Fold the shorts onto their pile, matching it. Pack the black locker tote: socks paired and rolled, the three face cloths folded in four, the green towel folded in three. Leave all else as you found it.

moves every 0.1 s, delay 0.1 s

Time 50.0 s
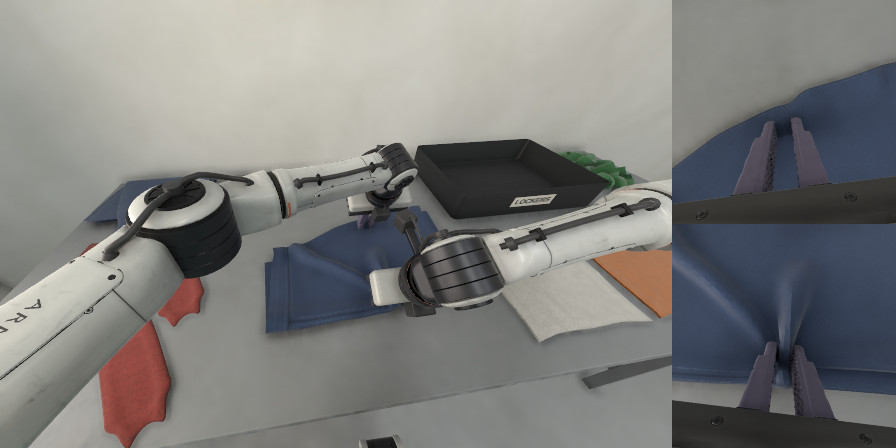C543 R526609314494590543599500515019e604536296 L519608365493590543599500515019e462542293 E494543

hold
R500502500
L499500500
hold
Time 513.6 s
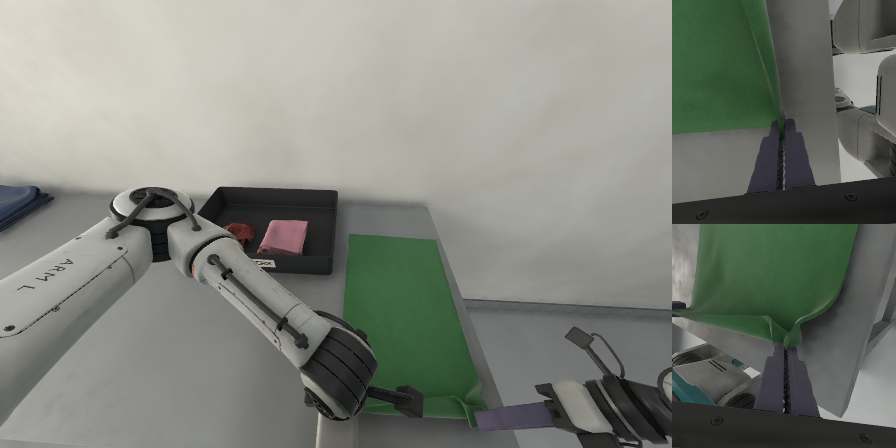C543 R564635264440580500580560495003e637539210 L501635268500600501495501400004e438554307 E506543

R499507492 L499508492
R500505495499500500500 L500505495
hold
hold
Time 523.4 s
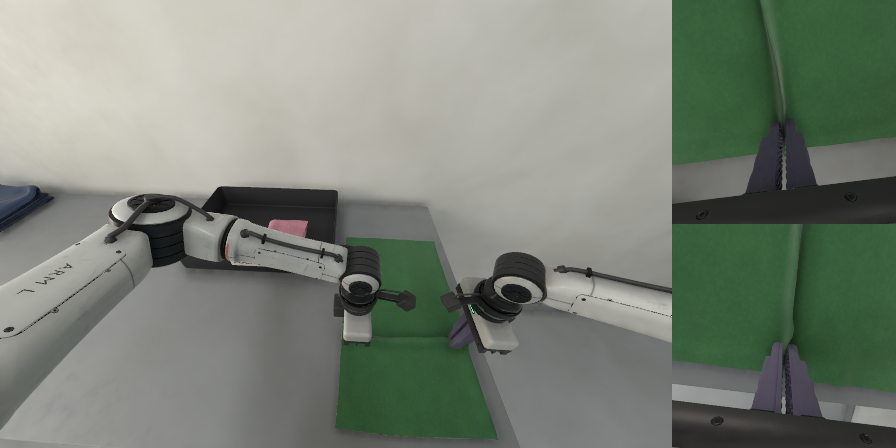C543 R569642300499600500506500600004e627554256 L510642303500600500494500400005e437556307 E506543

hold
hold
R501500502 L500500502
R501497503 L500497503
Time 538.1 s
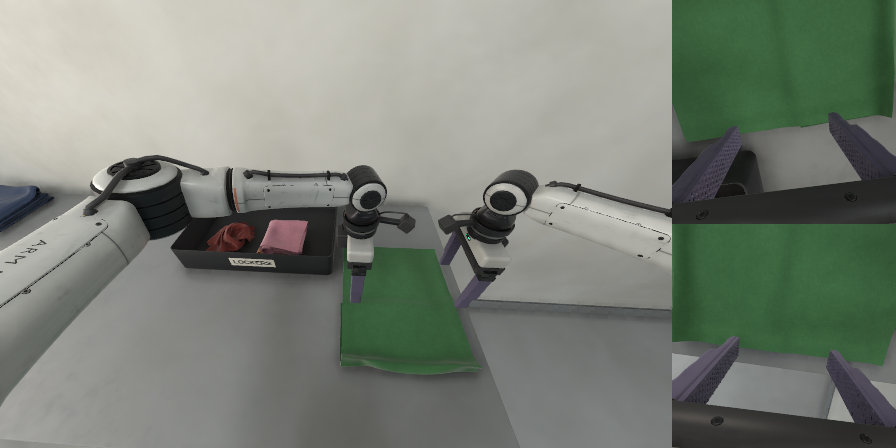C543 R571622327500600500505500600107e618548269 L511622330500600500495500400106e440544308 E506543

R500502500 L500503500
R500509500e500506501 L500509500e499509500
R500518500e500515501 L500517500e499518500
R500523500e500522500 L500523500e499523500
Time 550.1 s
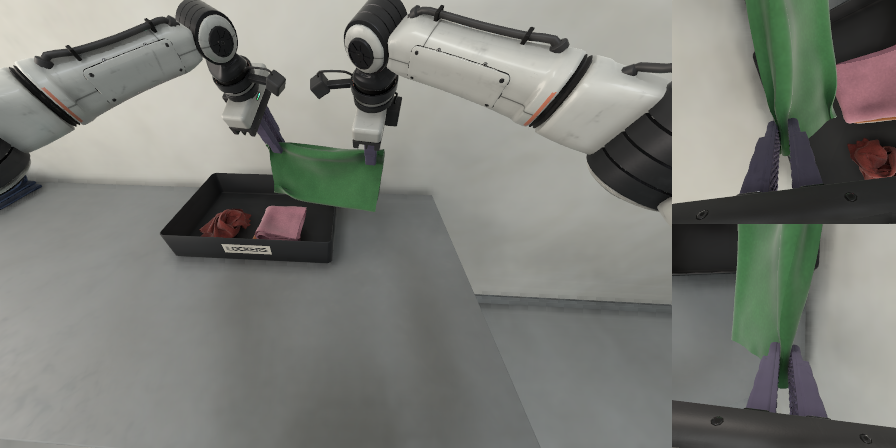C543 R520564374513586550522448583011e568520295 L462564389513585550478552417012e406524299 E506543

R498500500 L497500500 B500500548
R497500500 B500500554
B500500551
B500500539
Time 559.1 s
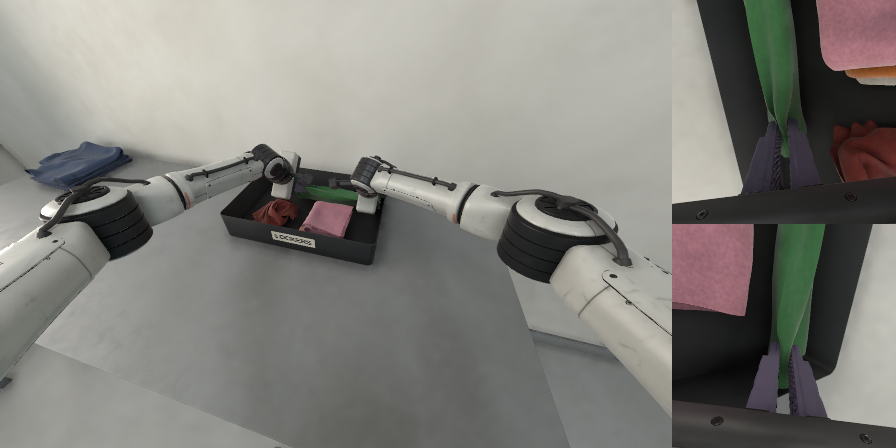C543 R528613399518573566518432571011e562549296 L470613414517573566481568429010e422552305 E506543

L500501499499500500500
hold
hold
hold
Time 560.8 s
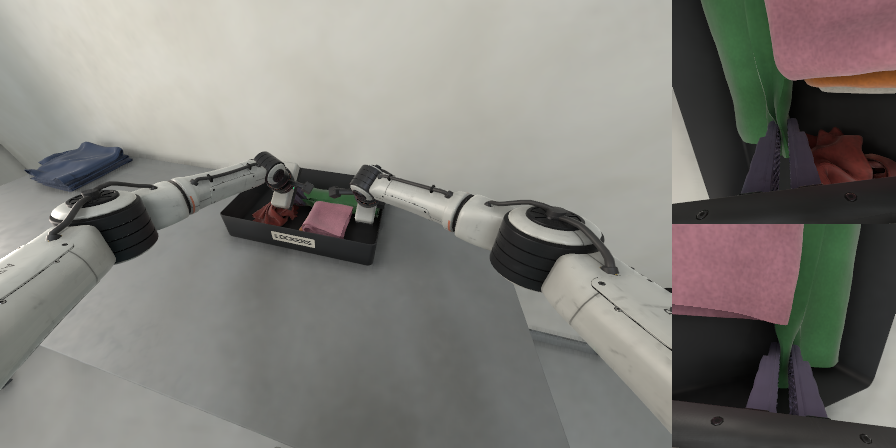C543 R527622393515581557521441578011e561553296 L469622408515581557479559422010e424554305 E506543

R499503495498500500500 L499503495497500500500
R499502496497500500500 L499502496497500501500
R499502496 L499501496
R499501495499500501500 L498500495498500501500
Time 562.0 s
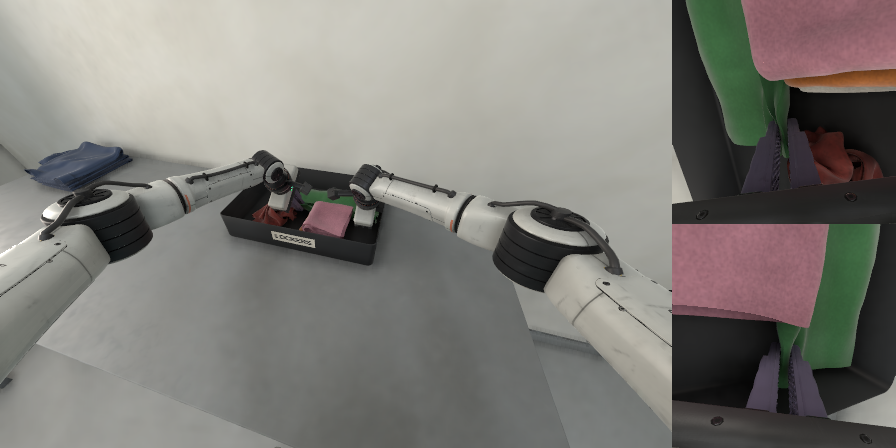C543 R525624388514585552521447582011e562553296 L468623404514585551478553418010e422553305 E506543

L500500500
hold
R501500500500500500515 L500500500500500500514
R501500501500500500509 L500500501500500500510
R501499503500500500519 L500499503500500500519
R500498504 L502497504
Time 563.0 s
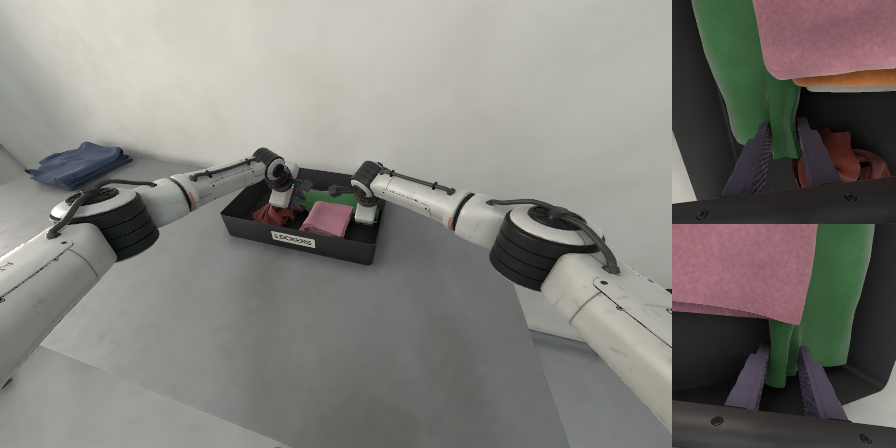C543 R526623390514585551521447582034e560552296 L468622406514585551478553418035e424553306 E506543

R500494499 L500494499
R500492498 L499492497
R499491496499500500500e504491501 L498491496499500500500
R499490495 L498490495
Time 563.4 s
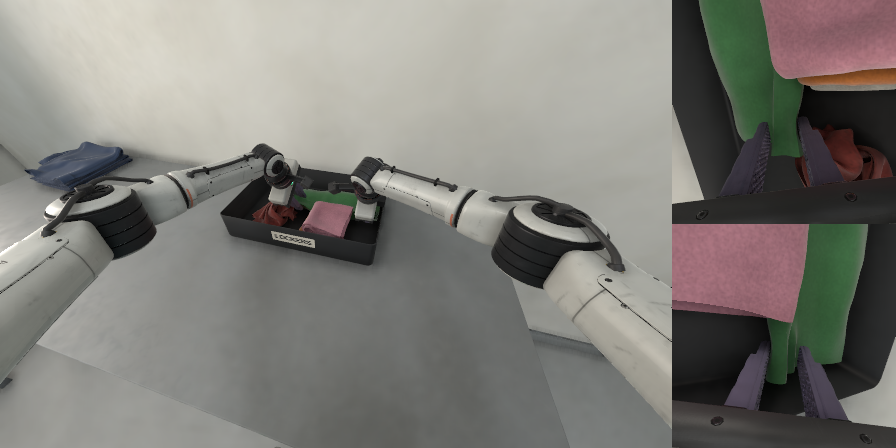C543 R526619390514585551522447582034e562550296 L468619405514585551478553418035e422551305 E506543

R499489495 L500489495499500501500
R499488494499500501500 L499488495499500501500
R498487494 L498487494499500500500
R498487494498500500500 L498487494499500500500
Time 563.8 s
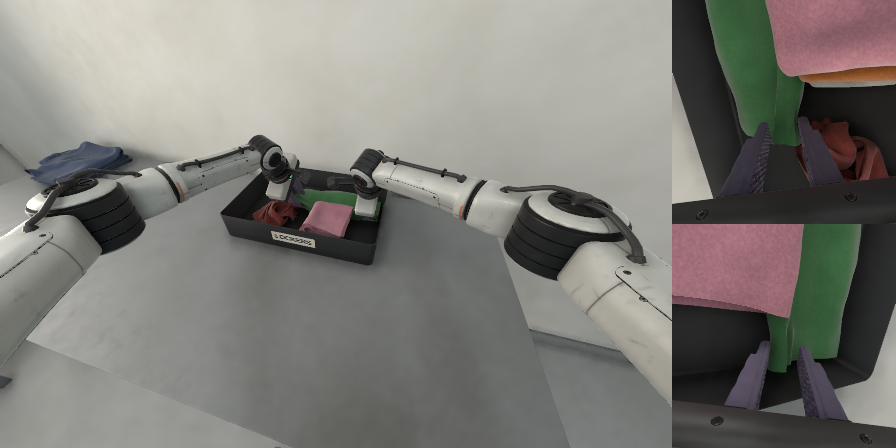C543 R525614387513585550522448583034e565546297 L467614403513585550478552417035e419548305 E506543

R498487494498501500505 L499486494498500500504
R499485494498500501500 L498485494e495489500
R499483494498500501512 L498484494498500501511e497486501
R498481493496500501500 L498481493496500501500e500487501
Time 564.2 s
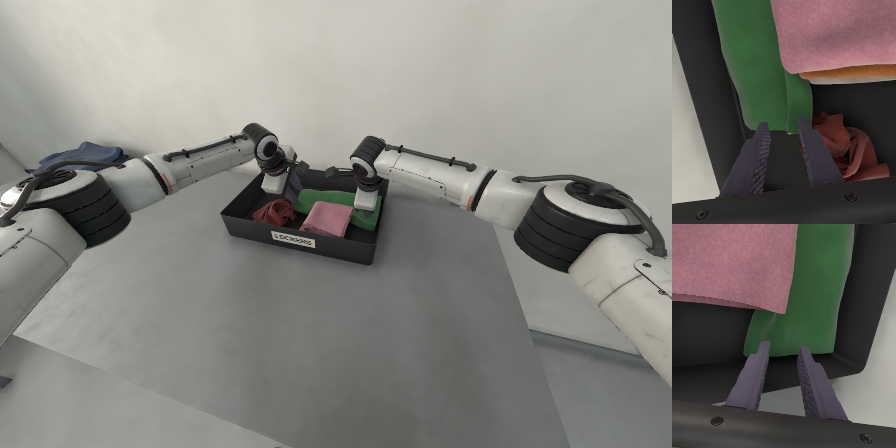C543 R525608385512587548522450584035e567543297 L467607400513587548478550416045e417543305 E506543

R497479493495500501509 L498478492495500501508
R497476493495500501500 L498477492495500502500
R498477491495500501508 L498477492495500502508
R498478492495500501500 L498478493495500501500
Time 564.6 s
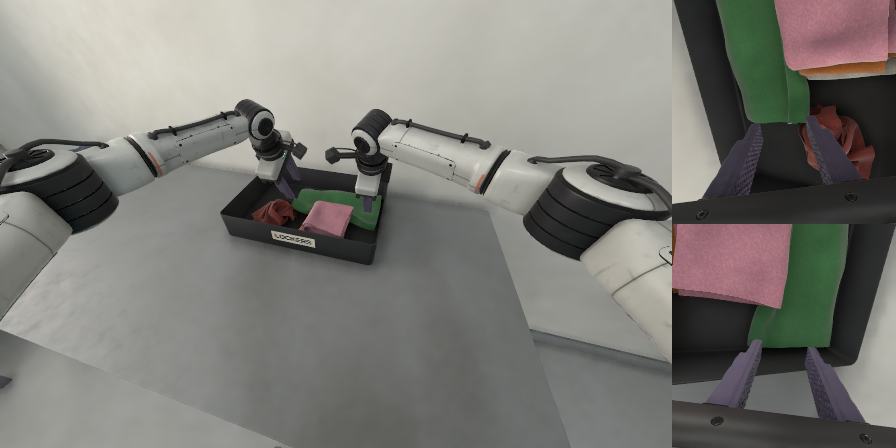C543 R523598381511590542523457587061e566537297 L466597396511590542477544413061e418538305 E506543

R499479493495500501506 L498479493495500501506
R498481494495500501500 L499481494495500501500
R499484495496500501503 L499484495496500501500
R499489497497500501500 L499489497497500501500
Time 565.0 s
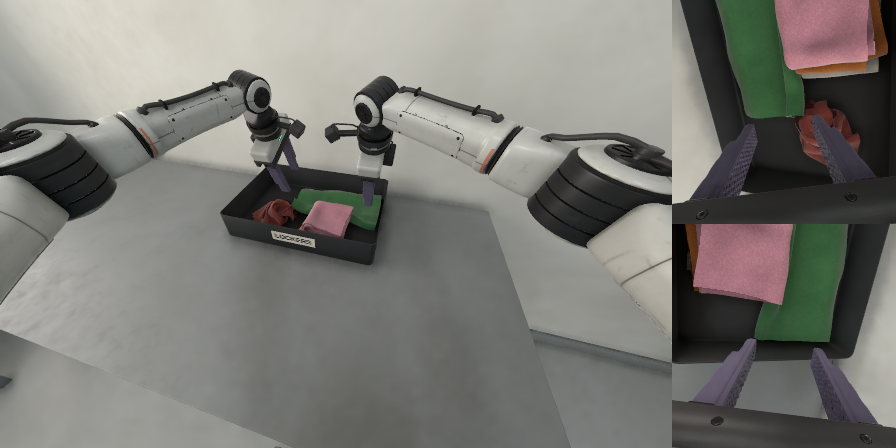C543 R523589378509593535524464590070e564533297 L465588394510593535476537410068e420533306 E506543

R499493498 L499493498498500501500
hold
L500499500500500500503
hold
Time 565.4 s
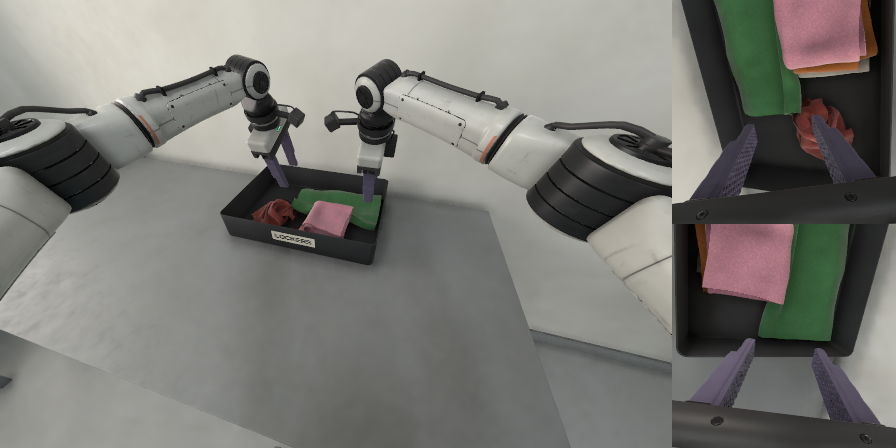C543 R522586377509594533524466591070e563532297 L465585393509594533476534409068e422532306 E506543

L500500500
hold
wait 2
L498500500 B500500499
R502500499 L497500499 B500500497
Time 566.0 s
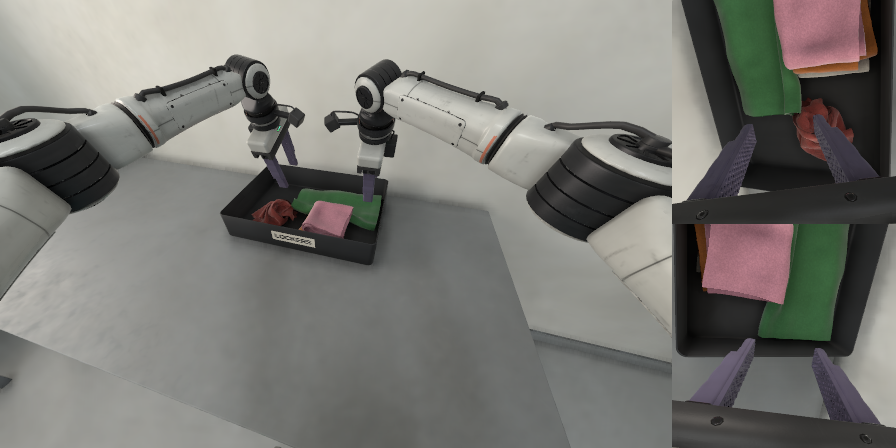C543 R523586378509594533524465591070e563532297 L465585393509594533476535409071e421532306 E506543

R504500499500501500500 L496500499500499500500 B500500494
R506500499e506495499 L494500499 B500500490
R508500499500502500500e507496499 L492500498500499500500 B500500487
R508499499 L490500498500498500500 B500500484
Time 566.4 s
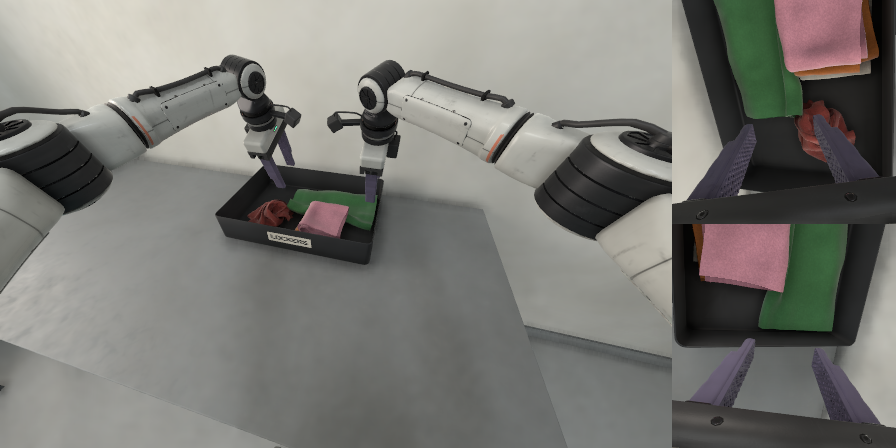C543 R525586377510594534526465590070e566531297 L462586392509594534477535409071e419532305 E506543

R507501498499501500500 L486500497500497500500 B500500482
R506501499 L482500496500497500500 B500500481
R505500499500501500500 L479500496500497500500 B500500480
R504499499 L478500495500497500500 B500500479
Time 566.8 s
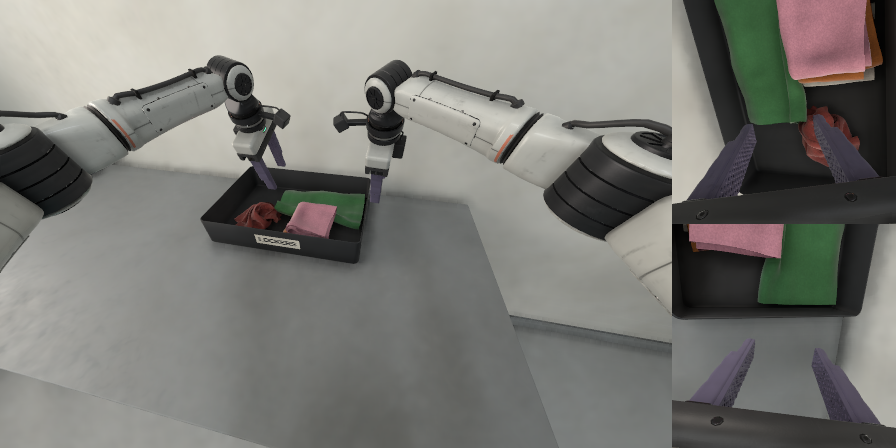C543 R528586377510594533527466590070e568531296 L454586391507594534481535408071e412533303 E506543

R503500499 L477500494499496500500e484497494 B500500478
R502500500 L476500493499496500500 B500500478
L476500493500496500500 B500500480
R498500500 L475501493500496500500 B500500482
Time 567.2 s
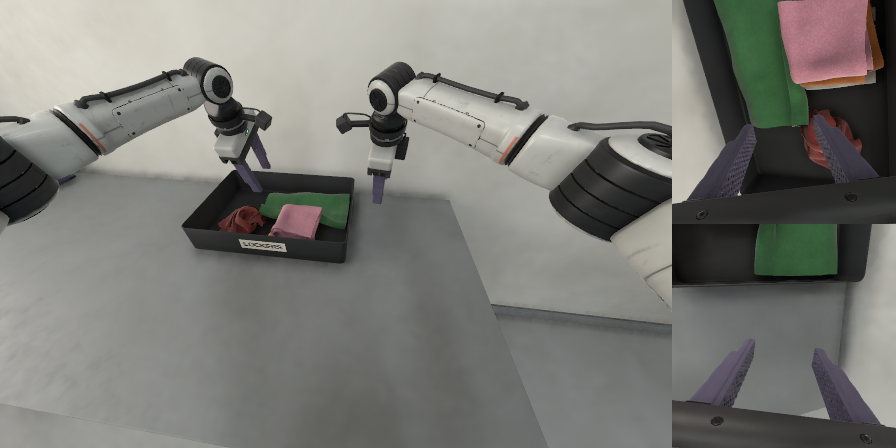C543 R529587377510594533527465590070e569532296 L444586388505594534487534407071e404533300 E506543

R496500500 L476500493500496500500 B500500483
R496500501 L478500492500497500500 B500500485
R495500501500499500500 L481500493500497500500 B500500488
R493500501 L484500494500497500500 B500500491
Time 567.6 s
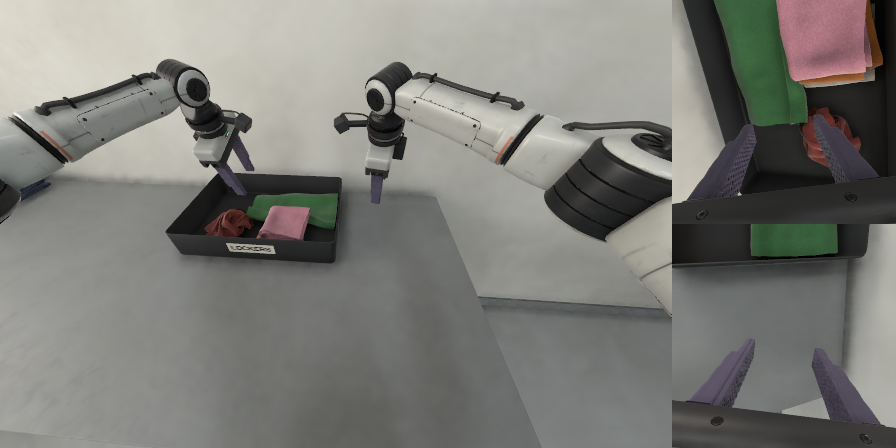C543 R527587377510594533527466590070e567532297 L435586385503594535491535407071e398533296 E506543

R492500501500499500500 L487500495499498500500 B500500495
R492500501500498500500 L488500496499498500500
R492500501 L491500496
R494500501500499500500 L494500497500499500500
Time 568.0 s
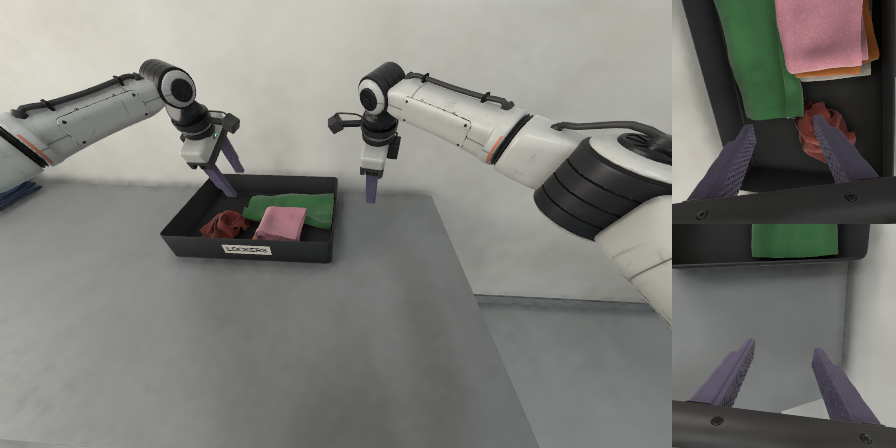C543 R524587377509594533525466591070e564532297 L429586382502594534495534406071e394534293 E506543

R497500501 L497500499
hold
hold
L498500500
L495501499499500501497
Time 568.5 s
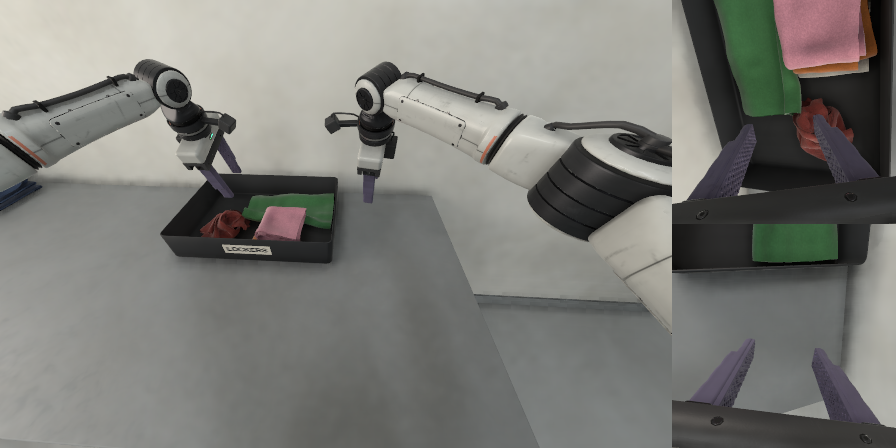C543 R523587377509594533524466591070e563532297 L428586382502594534495534406071e393534293 E506543

L491502498498500501500
L488503498498500501500
L484504497497499502500
L482505497497499503494
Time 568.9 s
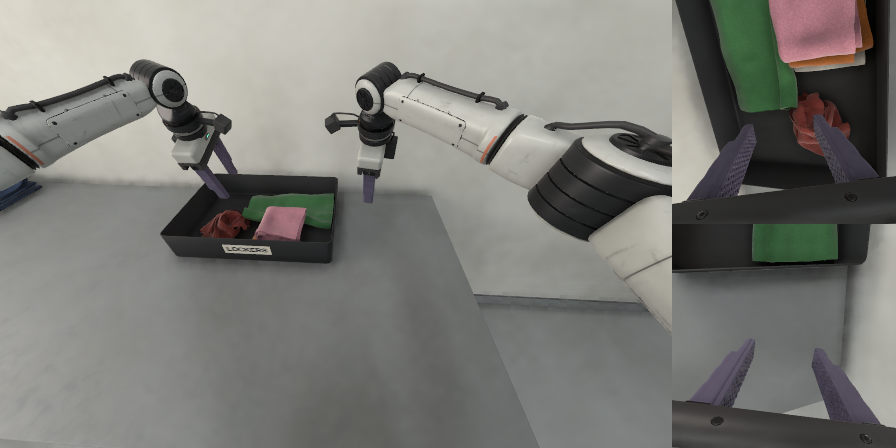C543 R523587377509594533524466591070e563532297 L425587381501595532495532405068e393534292 E506543

L482506497497500502500
L482506497496500502500
L483506497496499502500
L486506496497499502496
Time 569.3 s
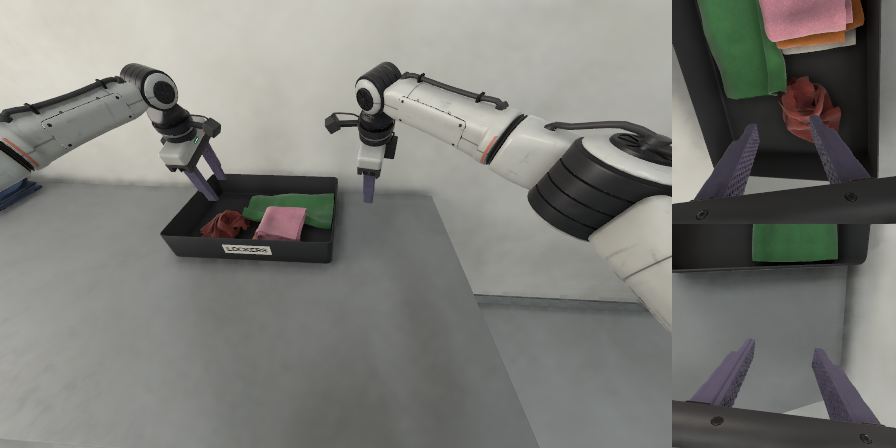C543 R523587377509594533524466591070e564532297 L416589380497596527495527404062e392534292 E506543

L486507496497500502500
L487508497497500503500
L488510496496500502500
L487512496496500502495
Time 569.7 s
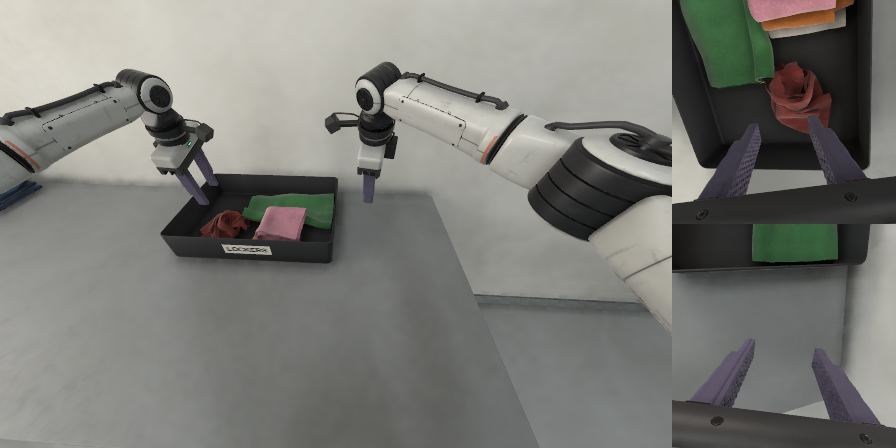C543 R523587377509594533524466591070e564532297 L410593378494597521494521402058e392536292 E506543

L487513496496499502500
L487514495496499502500
L488514495497500502500
L489513496497500502497
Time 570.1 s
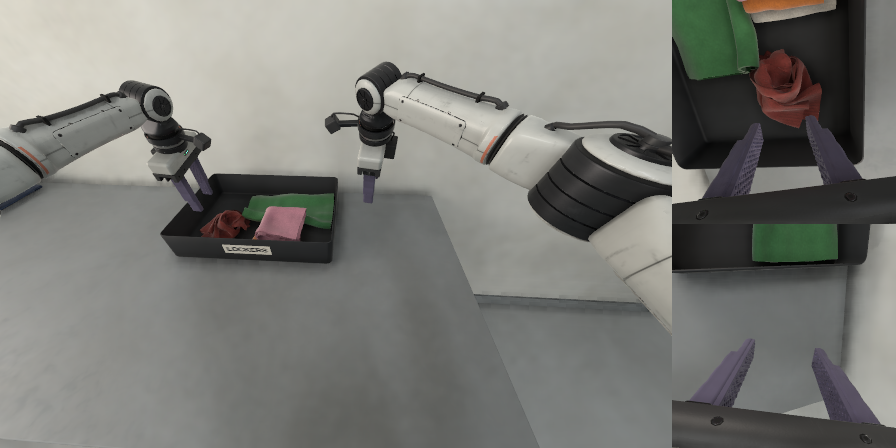C543 R523587377509594533524466591070e563532297 L404599376491598515494515401053e393538293 E506543

L490511497497500502500
L492510497498500501500
L495507497499499501500
L497504499499499501500
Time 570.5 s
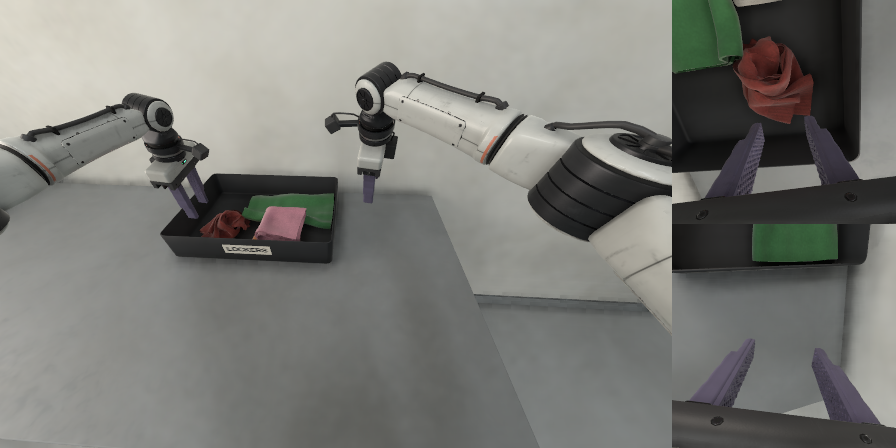C543 R523587377509594533524466591070e563532297 L400603374489599512494511401050e393539293 E506543

L499502500
hold
hold
hold
L499502500
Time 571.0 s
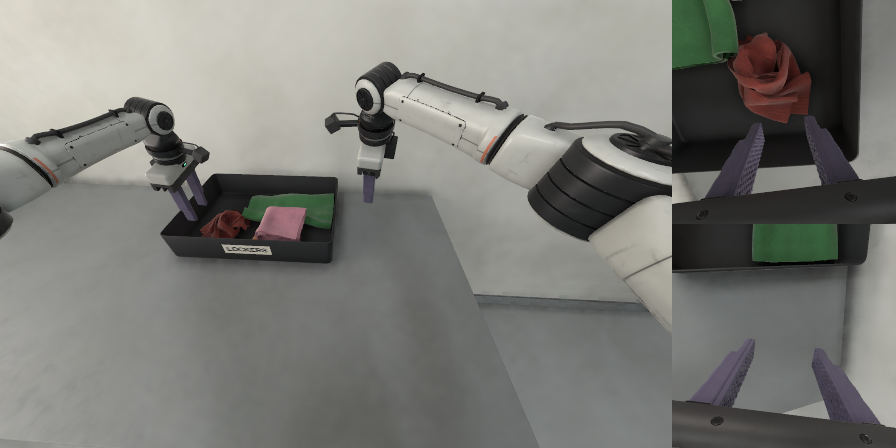C543 R523587377509594533524466591070e563532297 L399605374488599511495510401050e394539293 E506543

L499506501
L498510501499500499500
L498514502
L498517502e503503503
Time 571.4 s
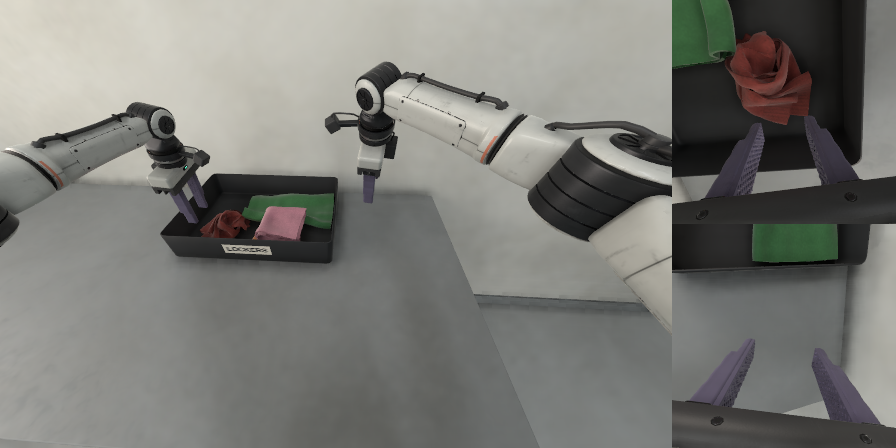C543 R523587377509594533524466591070e563532297 L399608374489599510495509401050e394540294 E506543

L497519502500501499500
L497519502499501499500
L498520502499500499497
L499518502
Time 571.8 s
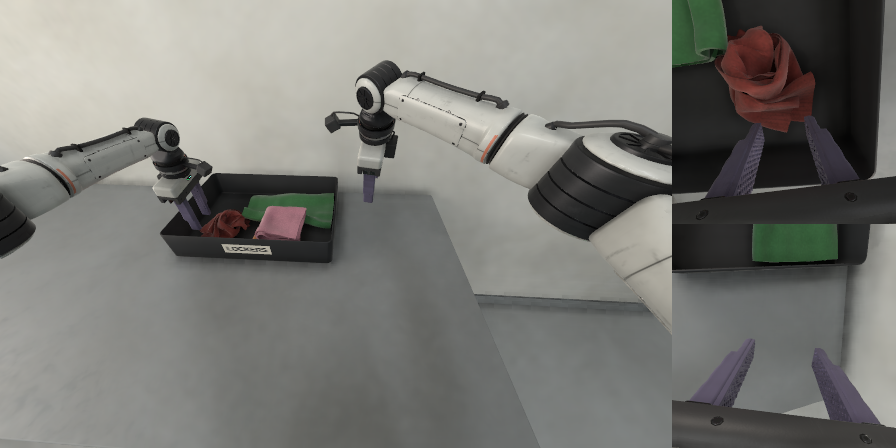C543 R523586377509594533524466591070e563532297 L398617375491599508494508400050e397544295 E506543

L498516501
L499514500
L500512500
L500510500
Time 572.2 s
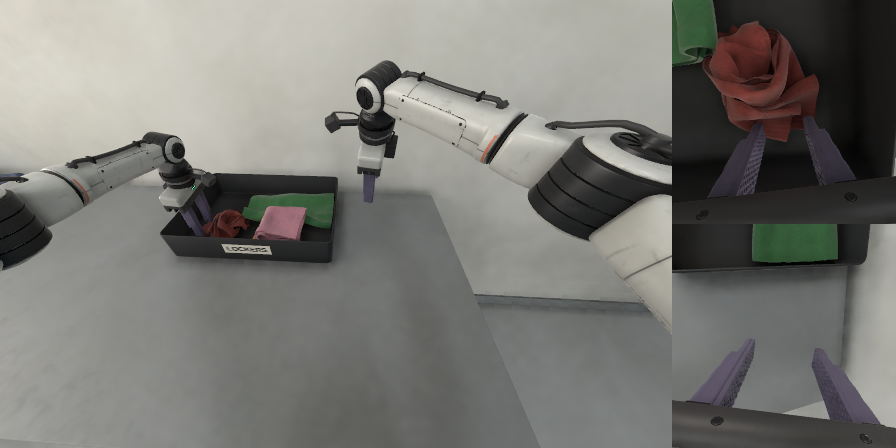C543 R523586377509594533524466591070e563532297 L397623376491599508494508400047e398547296 E506543

L500509500
L500507500
L500505500
L500503500
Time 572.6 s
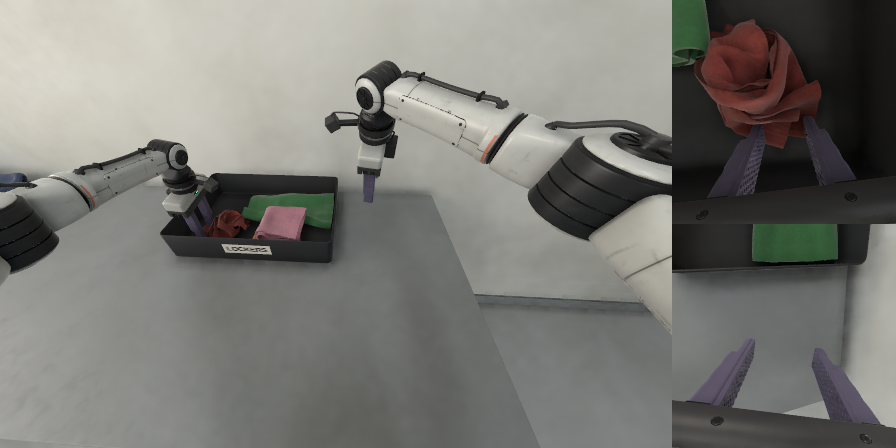C543 R523586377509594533524466591070e563532297 L397627376491599509494508400047e398548296 E506543

L500502500
L500502500
hold
hold
L500502500501500500496
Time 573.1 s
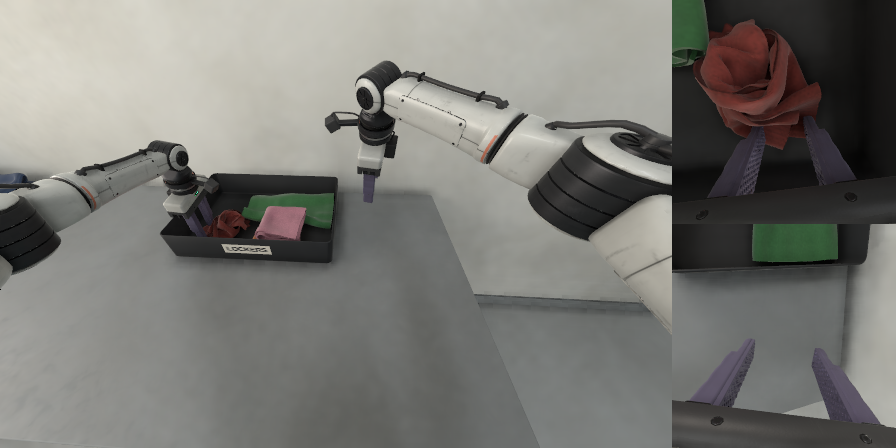C543 R523586377509594533524466591070e563532297 L397627376491599509494508400047e398548296 E506543

L500502500503500500491
hold
hold
hold
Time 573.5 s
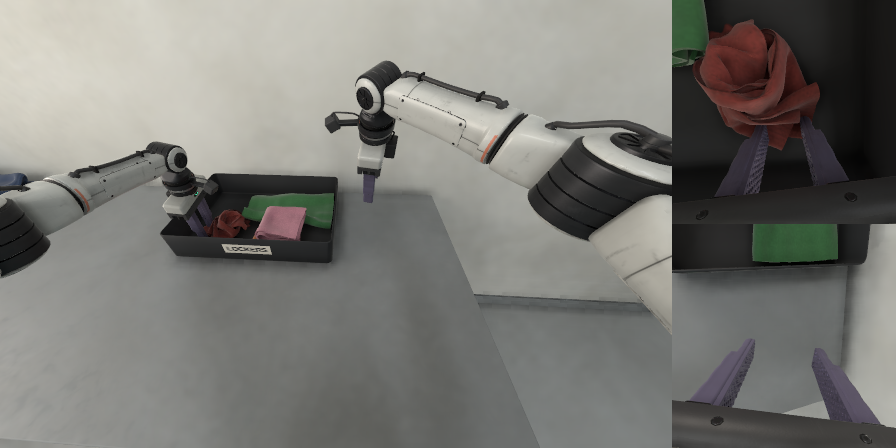C543 R523586377509594533524466591070e563532297 L397627376491599511494510401038e396548295 E506543

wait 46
L500502500500500500492
hold
hold
hold
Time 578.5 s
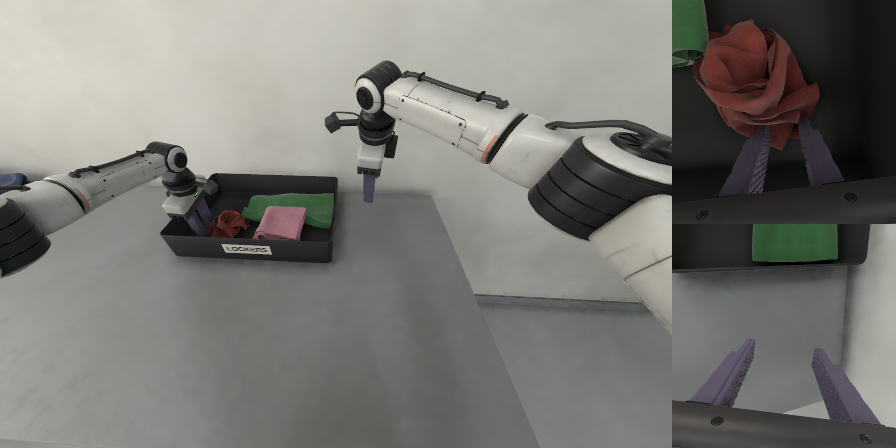C543 R523586377509594533524466591070e563532297 L397627375491599511494510401030e396548295 E506543

L500502501500500500496
hold
hold
hold
L500502500501500500495
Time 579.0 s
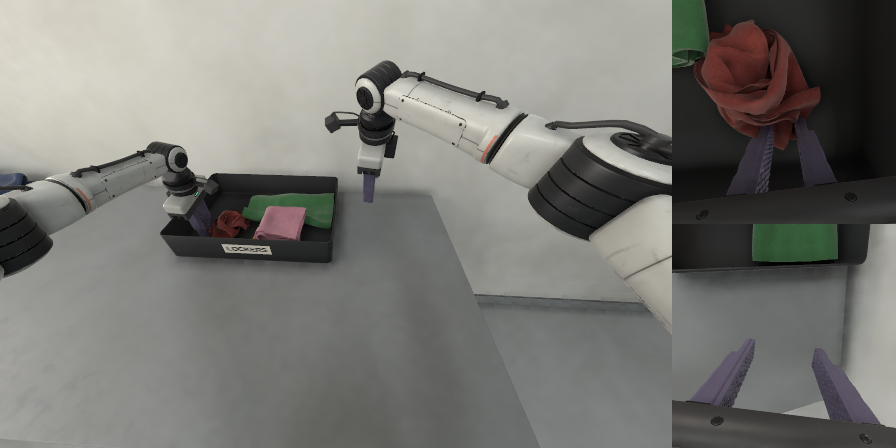C543 R523586377509594533524466591070e563532297 L397627376491599510494510401026e397548295 E506543

hold
hold
hold
L499502500500500500495
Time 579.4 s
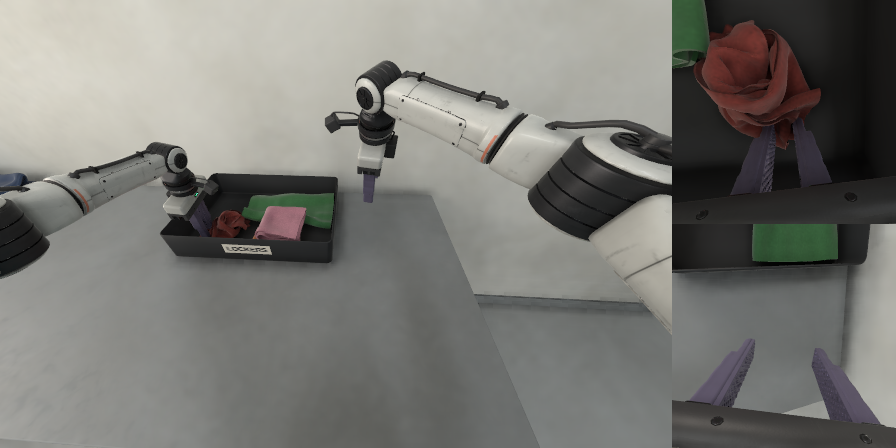C543 R523586377509594533524466591070e563532297 L397627376491599511494511401022e396548294 E506543

hold
hold
hold
L500501500500500500494
hold
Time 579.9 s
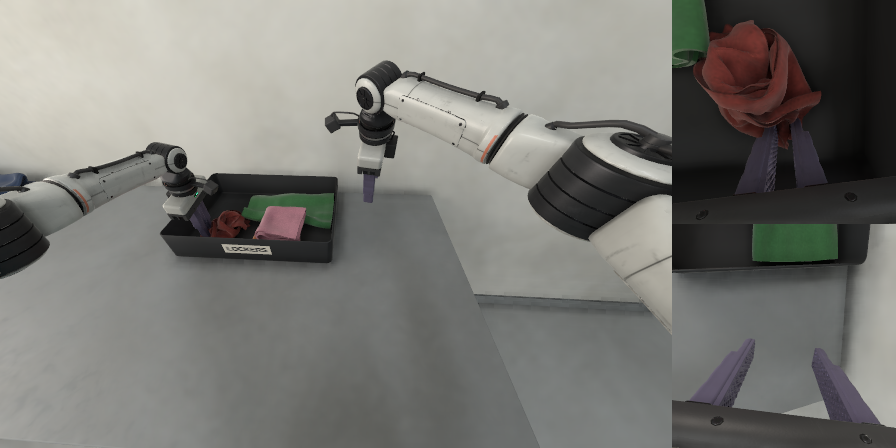C543 R523586377509594533524466591070e563532297 L397627376491599511494511401011e396548294 E506543

hold
hold
L499501500500500500494
L499501500500500500494
hold
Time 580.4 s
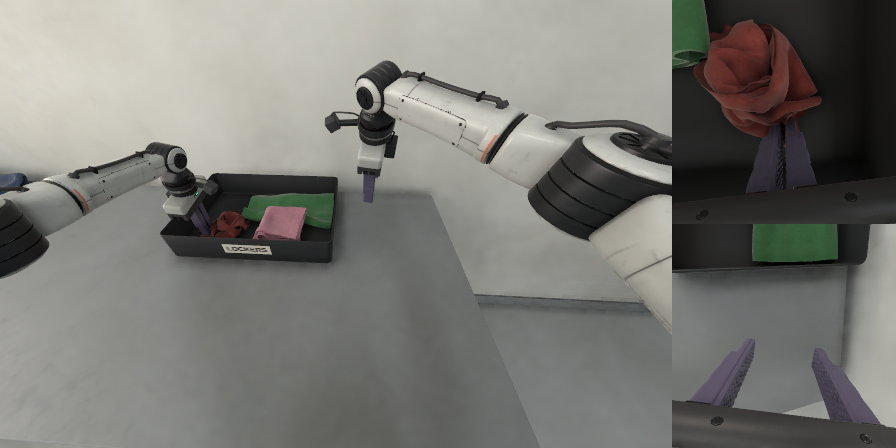C543 R523586377509594533524466591070e563532297 L397627376491599511494511401005e396548294 E506543

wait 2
L500501501500500500490
hold
L500501500
hold
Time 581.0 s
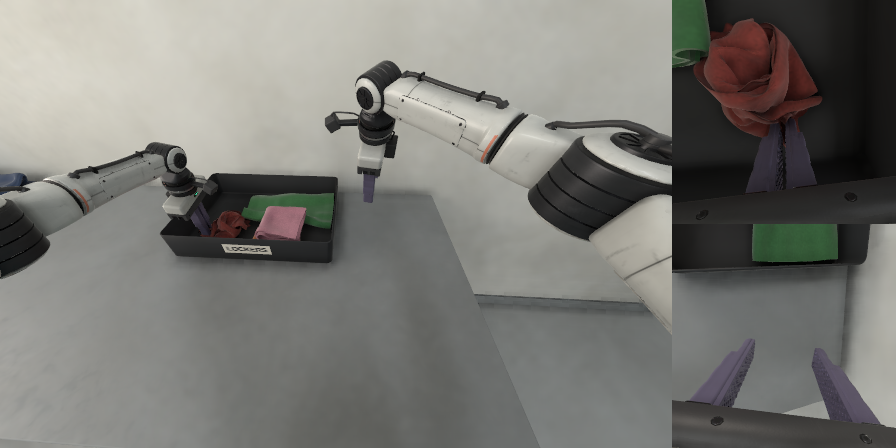C543 R523586377509594533524466591070e563532297 L397627376491599511494511401005e396549294 E506543

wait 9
L500499500
L500497501
L500494501
L500492501
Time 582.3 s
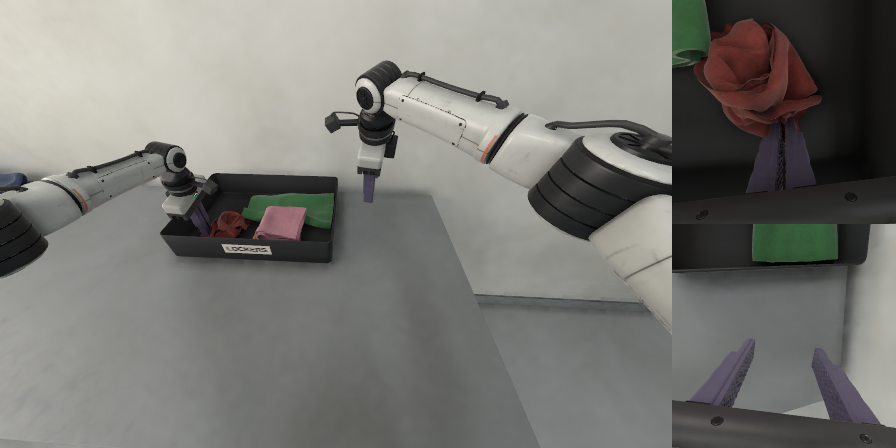C543 R523586377509594533524466591070e563532297 L397626376491599511494511401005e396548294 E506543

L500490501
L500490501
L500490502
L500491502
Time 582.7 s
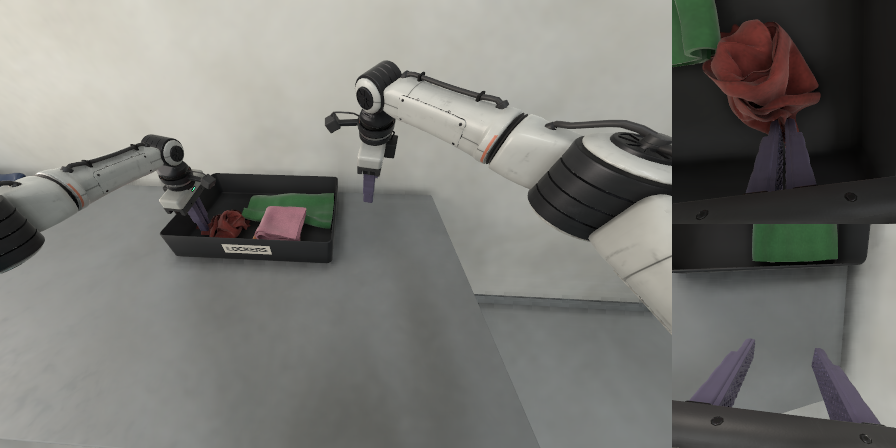C543 R523586377509594533524466591070e563532297 L397622376491599511494511401005e396547294 E506543

L500493501
L500496500
L500498500
hold
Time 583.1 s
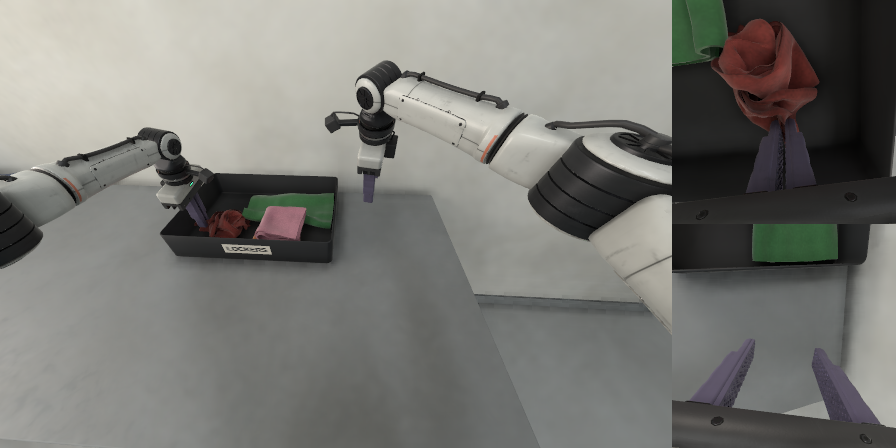C543 R523586377509594533524466591070e563532297 L397619377491599511494511401005e396545295 E506543

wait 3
L500499500
L500497500
L500494501
L500491501501500500500
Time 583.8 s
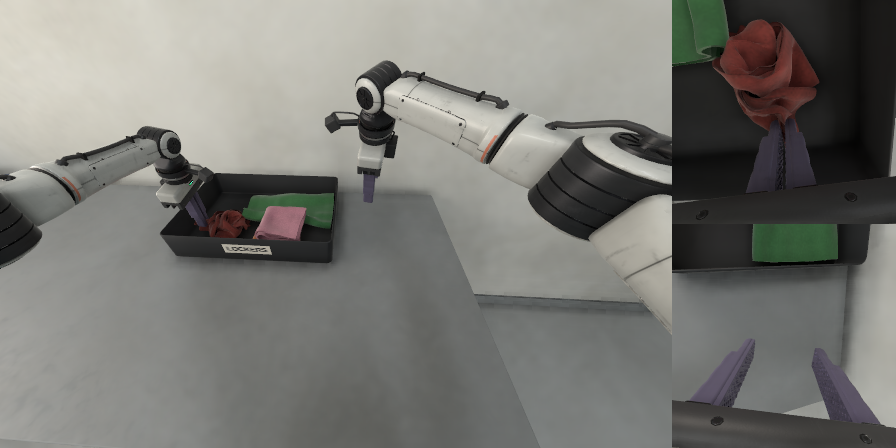C543 R523586377509594533524466591070e563532297 L397618377491599511494511401005e396545295 E506543

L501488501
L500486501501500500500
L501485501501500500500e497489498
L501484501502500499500e495491497
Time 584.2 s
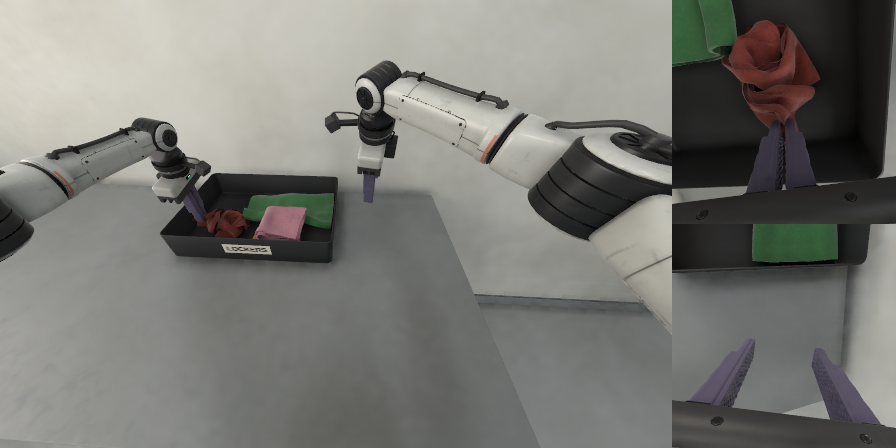C543 R523586377509594533524466591070e563532297 L397613377491599513494512401005e395542294 E506543

L500482501502500499500e495493497
L500481501502500499500
L501480501502500500500
L501480500502500500500
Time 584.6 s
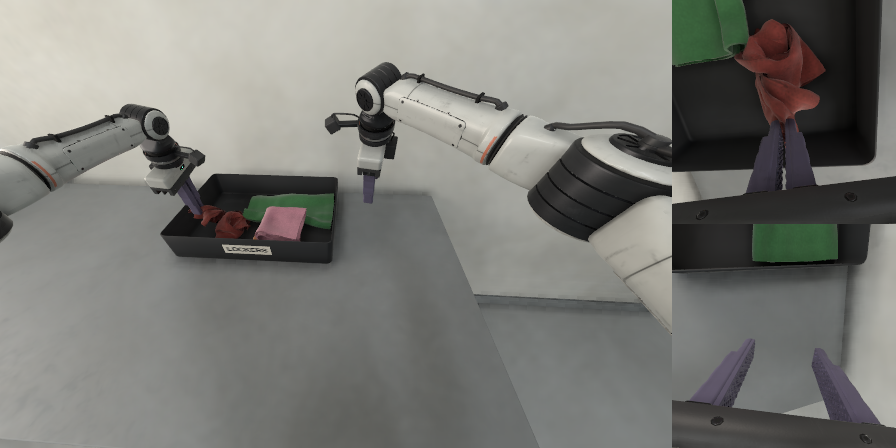C543 R523587377509594533524466591070e563532297 L398605378492598516494516401005e392539292 E506543

L500479501502500500500
L501480501502500499500
L501480501503500499500
L500481500503500499500
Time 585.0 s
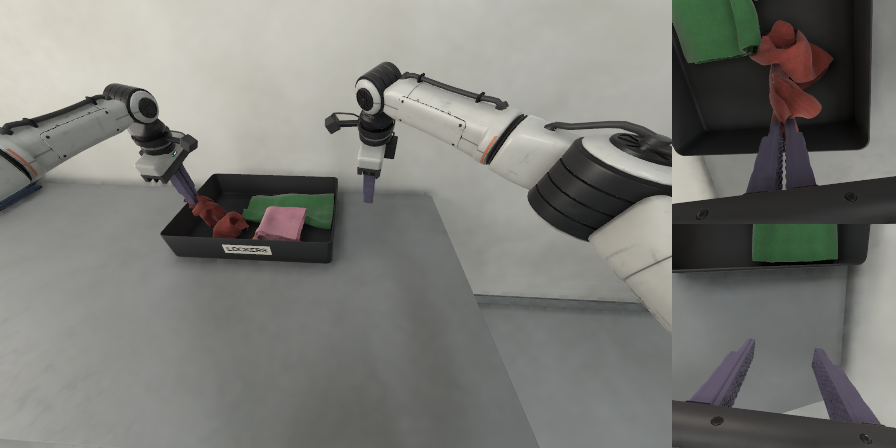C543 R523587377509594533524466591070e563532297 L398596378493598520494519402005e390536291 E506543

L500482500503500499500
L501481500503500499500
L502480500503500500500
L501480500504501499500
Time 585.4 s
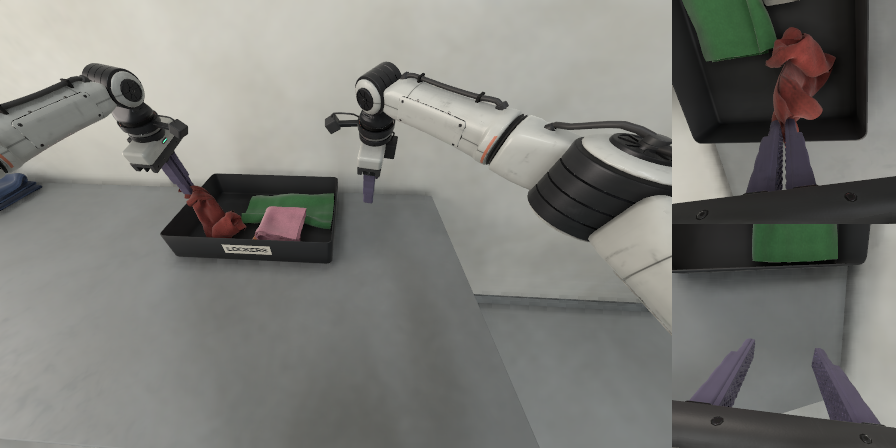C543 R523587377509594533524466591070e563532297 L398588378494597524494523403005e389534289 E506543

L501480500505501499500
L501480499505500499500e492492492
L501479500505500499500
L502478500506500498500
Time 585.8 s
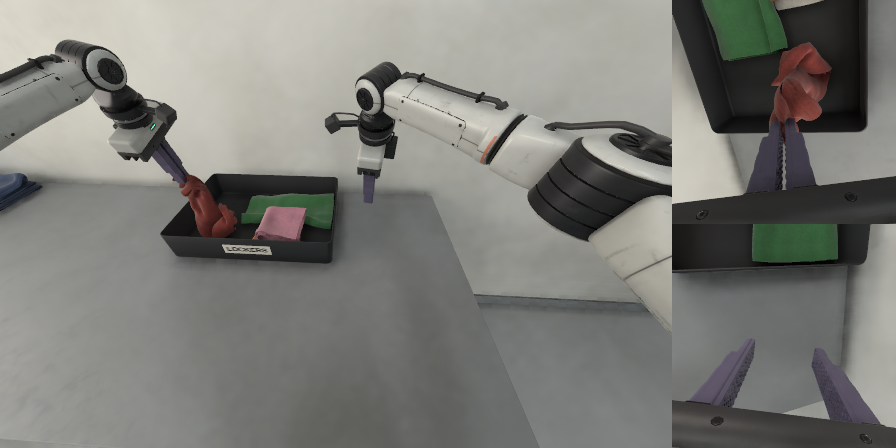C543 R523587377509594533524466591070e564532297 L399580378495595530494530405005e386531286 E506543

L502478500506500498500
L502478499506501498500
L501478499506501499500
L501478500506500499500
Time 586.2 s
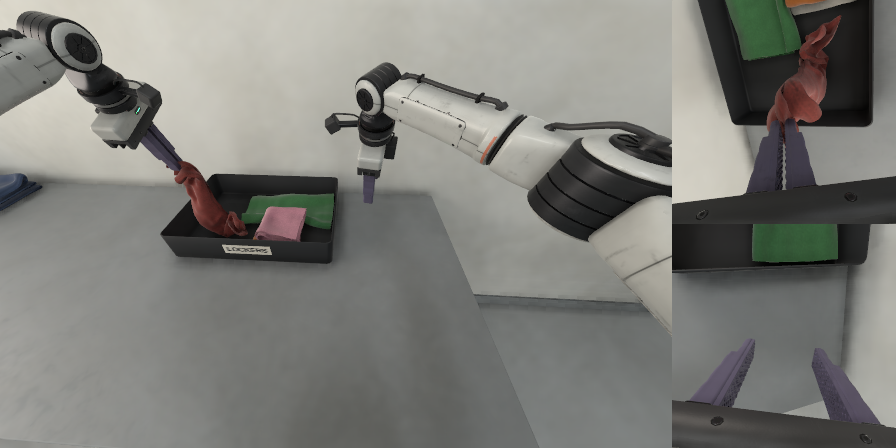C543 R523587377509594533524466591070e563532297 L400569378497592540494540408005e382529281 E506543

L502478500506500499500
L502479499506501499500
L501478499506500499500
L501478500506500498500
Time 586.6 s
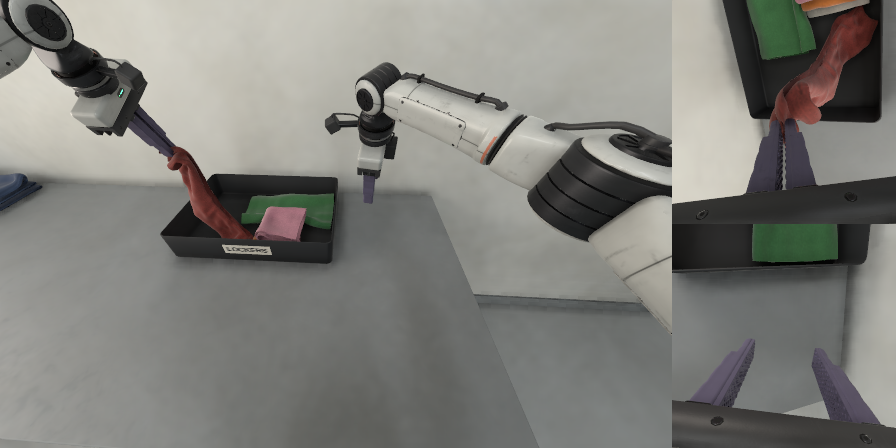C543 R523587377509594533524466591070e563532297 L400559377499588548494548413005e379528278 E506543

L503479500506501499500
L503478499506500499500e495494491
L502476498507500499500
L502475498507501499500
